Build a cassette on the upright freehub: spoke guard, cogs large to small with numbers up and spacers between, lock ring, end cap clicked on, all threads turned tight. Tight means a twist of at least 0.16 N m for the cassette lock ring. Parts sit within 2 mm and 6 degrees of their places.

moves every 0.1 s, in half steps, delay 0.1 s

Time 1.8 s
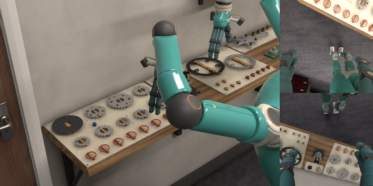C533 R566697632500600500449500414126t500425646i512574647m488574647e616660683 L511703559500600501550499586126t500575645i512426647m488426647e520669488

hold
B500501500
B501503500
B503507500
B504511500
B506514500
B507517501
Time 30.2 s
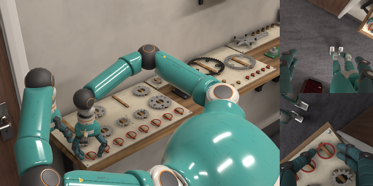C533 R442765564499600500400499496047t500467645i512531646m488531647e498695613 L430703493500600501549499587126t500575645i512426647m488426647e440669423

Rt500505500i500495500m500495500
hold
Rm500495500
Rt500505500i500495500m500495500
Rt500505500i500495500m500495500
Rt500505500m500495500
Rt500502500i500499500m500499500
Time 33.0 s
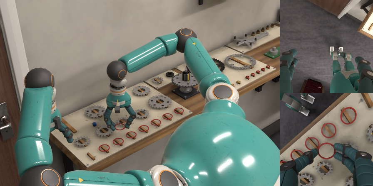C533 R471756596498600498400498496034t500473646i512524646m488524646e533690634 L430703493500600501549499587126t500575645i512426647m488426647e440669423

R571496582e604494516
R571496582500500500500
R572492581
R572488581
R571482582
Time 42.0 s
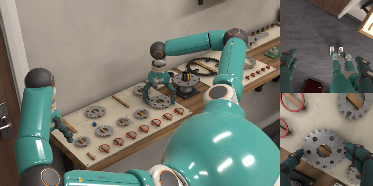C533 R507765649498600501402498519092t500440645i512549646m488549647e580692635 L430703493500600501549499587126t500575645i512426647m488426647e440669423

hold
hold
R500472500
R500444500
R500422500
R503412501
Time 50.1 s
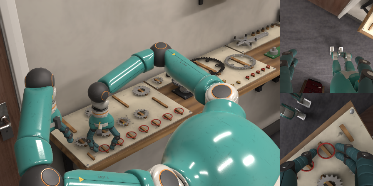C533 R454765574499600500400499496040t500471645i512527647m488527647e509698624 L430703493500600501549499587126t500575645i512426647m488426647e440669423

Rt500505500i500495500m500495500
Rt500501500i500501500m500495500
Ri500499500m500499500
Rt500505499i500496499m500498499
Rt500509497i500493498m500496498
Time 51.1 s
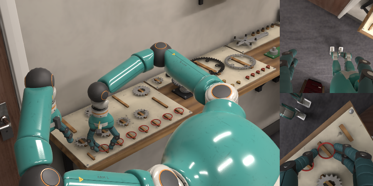C533 R454765574499600500400499496033t500473645i512524647m488523646e509698624 L429703493500600501549499587126t500575645i512426647m488426647e440669423

hold
hold
R506476508m500496499
R515456519
R538462544
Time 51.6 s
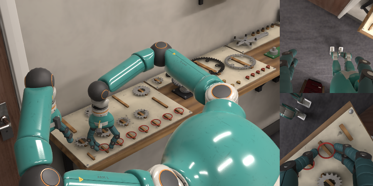C533 R454762575499600500400499496034t500473645i512525647m488523647e510697625 L429703493500600501549499587126t500575645i512426647m488426647e440669423

R560482567
R570492580e593490545
R572494584e600492540
R569494583e606492535
R568494581e604490525
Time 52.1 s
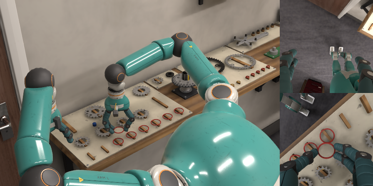C533 R470757592498600499400498496034t500473645i512524647m488523647e531694635 L430704493500600501549499587126t500575645i512426647m488426647e440669423

R569496583499500498500
R571496582
R571494582
R568488581500500500500
R568482581
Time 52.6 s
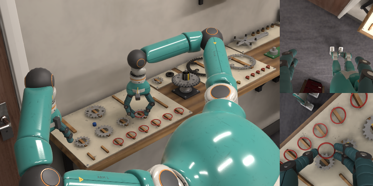C533 R489755615499600499400499496034t500473645i512524647m488523647e560692639 L430703493500600501549499587126t500575645i512426647m488426647e440669422

R567474579
R566466577499500498500
R566460576
R562454573
R559452572500500500500
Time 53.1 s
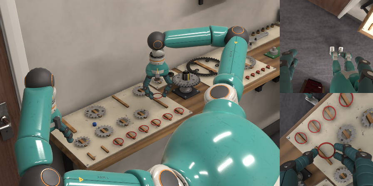C533 R507747636499600498400499496034t500473645i512524647m488523647e582690634 L430703493500600501549499587126t500575645i512426647m488426647e440669422

R563456575
R566462576e535502484
R567474579499500498500
R567486579
R566500577t500506499i500495499m500495499
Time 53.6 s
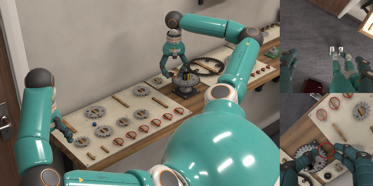C533 R525736657499600497400498496034t500473645i512524647m488523647e593689629 L430703493500600501549499587126t500575645i512426647m488426647e440669423

R559512570500500500500t500507498i500494498m500495498
R536526545i500495499
R515536517t500505499m500497499
R502526504i500496499
hold
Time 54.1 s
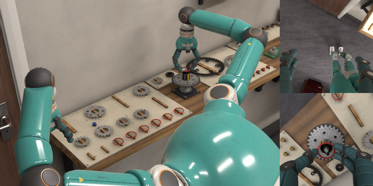C533 R537741671499600496400499496033t500473645i512524647m488523646e596689627 L430703493500600501549499587126t500575645i512426647m488426647e440669423

R499500498
hold
hold
hold
R500506500502500499500
R500512500504500498500
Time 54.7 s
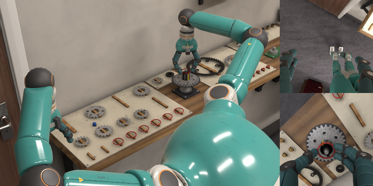C533 R537742671499600496400499496034t500473646i512524647m488523646e596689627 L430703493500600501549499587126t500575645i512426647m488426647e440669423

R500514500
R500518500
R500524500
R500528500t500504499i500497500
R500518500t500501500i500499500m500499500
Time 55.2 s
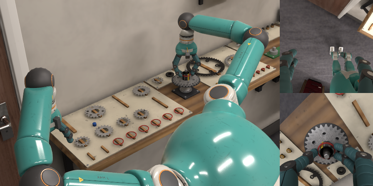C533 R537746671500600498400500496034t500473646i512524647m488523646e597689627 L430703493500600501549499587126t500575645i512426647m488426647e440669423

Rt500499500i500501500m500501500
R500500500t500498500i500502500m500502500
Rt500497500i500503500m500504500
Rt500496500i500504500m500504500
Rt500498500m500505500
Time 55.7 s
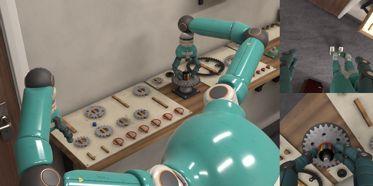C533 R537749671500600498400500496038t500471646i512526647m488525646e597689627 L430703493500600501549499587126t500575645i512426647m488426647e440669423

hold
hold
hold
R500472500t500497500i500504500m500504500
R497446499t500488500i500512500m500512500
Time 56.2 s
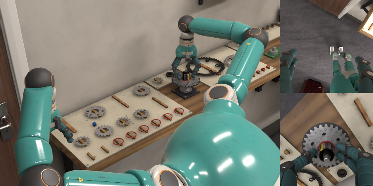C533 R538748671500600498400500496044t500469646i512530647m488530647e597689627 L430703493500600501549499587126t500575645i512426647m488426647e440669423

R479436492501496502500t500480500i500520500m500520500
R454442481500490500500t500477500i500523500m500523500
R426466472500484500500
R405490465500478500500
R396502460500476500500
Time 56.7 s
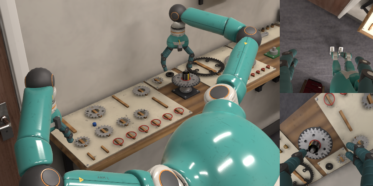C533 R525735666499600498401499487092t500445646i512554647m488554647e591689630 L430703493500600501549499587126t500575645i512426647m488426647e440669423

R395508458500476500500
R398514459499476503500
R398520461499476503500e422502518
R399524463501478502500
R398524461501478502500
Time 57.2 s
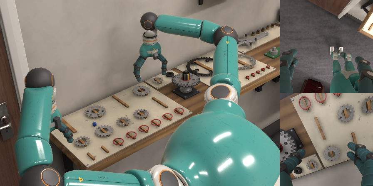C533 R497738656499600498406498465096t500443646i512555647m488555647e571691637 L430703493500600501549500587126t500575645i512426647m488426647e440669423

R400530460501476502500
R399530463501476502500
R399528463501478502500
R400528460499478503500
R400530460499476503500e408514483
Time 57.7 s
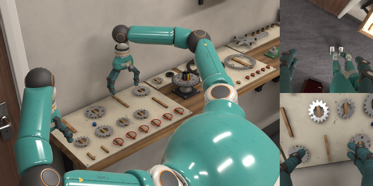C533 R469746645499600498416498445096t500443646i512555647m488555647e546694639 L430703493500600501549499587126t500575645i512426647m488426647e440669423

R401530462501476502500e407510475
R401528462501478502500
R406530464501480502500
R433536474501486502500
R465540485501492502500
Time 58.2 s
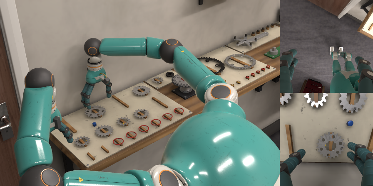C533 R443755635499600497429497429096t500443646i512555647m488555647e520699631 L429703493500600501549499587126t500575645i512426647m488426647e440669423

R487526495501496502500
hold
hold
hold
R503518503503500501500
R503534503504500500500
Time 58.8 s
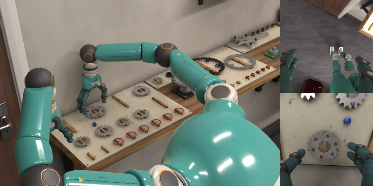C533 R440759634498600498431497427096t500443646i512555647m488555647e515702629 L430703493500600501549499587126t500575645i512426647m488426647e440669423

R501534502
R499524498
R499512498
hold
Rt500501500
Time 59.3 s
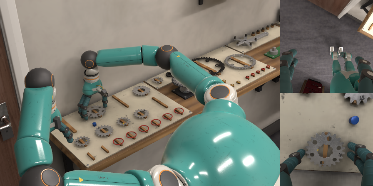C533 R440765634498600500431499427097t500442646i512555647m488555647e516704630 L430703493500600501549499587126t500575645i512426647m488426647e440669423

Rt500506500i500497500m500496500
Ri500496500m500495500
hold
Rt500505500i500496500m500495500
Ri500496500m500495500
Rt500505500i500496500m500495500
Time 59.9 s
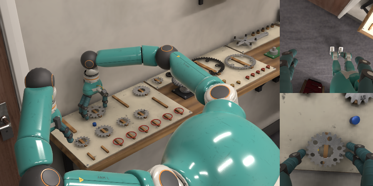C533 R440765635498600500431499427090t500444645i512552647m488551647e515704630 L430703493500600501549499587126t500575645i512426647m488426647e440669423

Rt500505500i500496500m500495500
Rt500505500i500495500m500495500
Rt500503501m500499500
Rt500501501i500495500
Ri500495500
Rt500503500i500499500
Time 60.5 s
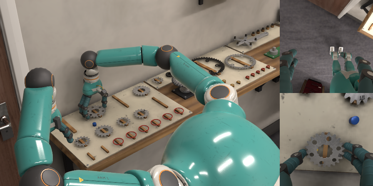C533 R440765634498600500431499427084t500446645i512547647m488547647e515704630 L430703493500600501549499587126t500575645i512426647m488426647e440669423

Rt500507500i500498500m500497500
Rt500511500i500495500m500494500
Rt500511500i500494500m500493500
Rt500511500i500493500m500492500
R497500499i500492500
R498498501
R500494500i500493500
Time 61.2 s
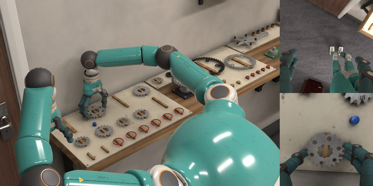C533 R440765634498600500431499427081t500448645i512546647m488546647e515704630 L430703493500600501549499587126t500575645i512426647m488426647e440669423

R500494500
hold
hold
R500494500
R501486502
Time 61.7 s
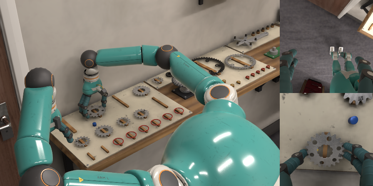C533 R440764634498600500431498427081t500448645i512546647m488546647e516704630 L430703493500600501549499587126t500575645i512426647m488426647e440669423

R508474503500502500500
R519466507500508500500
R542470516500518500500
R570480527499528498500e569478530
R591488535499536498500e586480533
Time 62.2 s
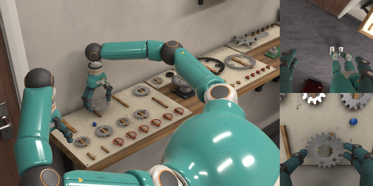C533 R447758637498600500425498434081t500448645i512546647m488546647e521701632 L429703493500600501549499587126t500575645i512426647m488426647e440669423

R599488538499542498500e597482530
R602484539497542499500e597482524
R599480538497542499500
R599472538499540498500
R596466537499540498500
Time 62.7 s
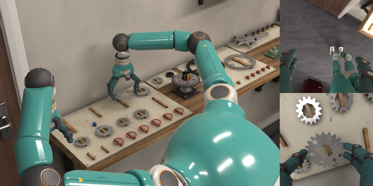C533 R474753647498600500405498468081t500448645i512546647m488546647e546696639 L430703493500600501549499587126t500575645i512426647m488426647e440669423

R594460536499540498500
R594454536499538498500
R591448535500536500500
R591450535499538498500
R594460536499540498500
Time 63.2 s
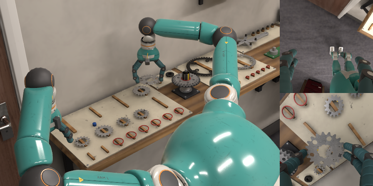C533 R500741657498600500400498504081t500448645i512546647m488546647e570691638 L430703493500600501549499587126t500575645i512426647m488426647e440669423

R598472536499540498500
R602484539499540498500
R602494539500542500500
R597504539502540499500
R588512534501536497500e552502474
